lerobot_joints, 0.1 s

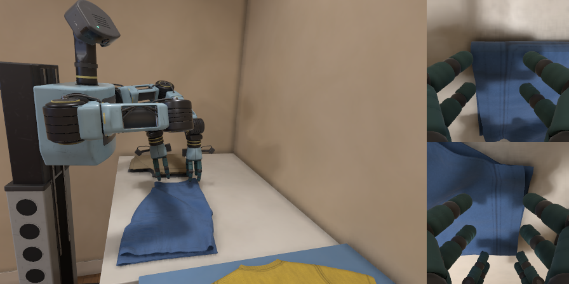R joints 93 -13 -104 99 79 -79 21, 294 139 70, 21 0 -98, -7 100 -1, 47, tips 18 -32 131, 19 32 131, -19 32 131, -19 -32 131. L joints 102 43 -118 114 -92 67 -18, 425 155 54, 3 -1 -100, 6 -100 1, 47, tips 19 32 131, 19 -31 131, -19 -32 131, -19 32 131. Torso joints 649. Base. Camera 304 -890 492, 18 95 -26, 98 -17 7
{"right_j1.pos": 93.3, "right_j2.pos": -13.3, "right_j3.pos": -104.0, "right_j4.pos": 99.4, "right_j5.pos": 79.4, "right_j6.pos": -79.5, "right_j7.pos": 20.7, "right_grip.pos": 42, "right_thumb_x.pos": 18.4, "right_thumb_y.pos": -32.0, "right_thumb_z.pos": 131.1, "right_index_x.pos": 18.6, "right_index_y.pos": 31.5, "right_index_z.pos": 131.0, "right_middle_x.pos": -18.6, "right_middle_y.pos": 31.8, "right_middle_z.pos": 130.9, "right_ring_x.pos": -18.6, "right_ring_y.pos": -31.7, "right_ring_z.pos": 131.0, "left_j1.pos": 101.9, "left_j2.pos": 43.5, "left_j3.pos": -118.4, "left_j4.pos": 113.8, "left_j5.pos": -91.8, "left_j6.pos": 67.1, "left_j7.pos": -17.9, "left_grip.pos": 42, "left_thumb_x.pos": 18.6, "left_thumb_y.pos": 31.5, "left_thumb_z.pos": 131.1, "left_index_x.pos": 18.6, "left_index_y.pos": -31.4, "left_index_z.pos": 131.0, "left_middle_x.pos": -18.6, "left_middle_y.pos": -31.6, "left_middle_z.pos": 131.2, "left_ring_x.pos": -18.6, "left_ring_y.pos": 31.6, "left_ring_z.pos": 130.8, "t1.pos": 649.0, "forward.pos": 0.0, "left.pos": 0.0, "turn_left.pos": 0.0}

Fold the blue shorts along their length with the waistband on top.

{"right_j1.pos": 91.9, "right_j2.pos": -15.9, "right_j3.pos": -106.5, "right_j4.pos": 95.4, "right_j5.pos": 79.0, "right_j6.pos": -77.8, "right_j7.pos": 20.3, "right_grip.pos": 43, "right_thumb_x.pos": 18.4, "right_thumb_y.pos": -32.4, "right_thumb_z.pos": 131.4, "right_index_x.pos": 18.6, "right_index_y.pos": 31.9, "right_index_z.pos": 131.3, "right_middle_x.pos": -18.6, "right_middle_y.pos": 32.2, "right_middle_z.pos": 131.2, "right_ring_x.pos": -18.6, "right_ring_y.pos": -32.2, "right_ring_z.pos": 131.2, "left_j1.pos": 100.3, "left_j2.pos": 43.2, "left_j3.pos": -118.9, "left_j4.pos": 112.9, "left_j5.pos": -92.4, "left_j6.pos": 65.7, "left_j7.pos": -18.8, "left_grip.pos": 42, "left_thumb_x.pos": 18.6, "left_thumb_y.pos": 31.5, "left_thumb_z.pos": 130.9, "left_index_x.pos": 18.6, "left_index_y.pos": -31.7, "left_index_z.pos": 130.7, "left_middle_x.pos": -18.6, "left_middle_y.pos": -32.5, "left_middle_z.pos": 130.9, "left_ring_x.pos": -18.6, "left_ring_y.pos": 32.0, "left_ring_z.pos": 130.8, "t1.pos": 648.8, "forward.pos": -0.2, "left.pos": 0.0, "turn_left.pos": 0.0}
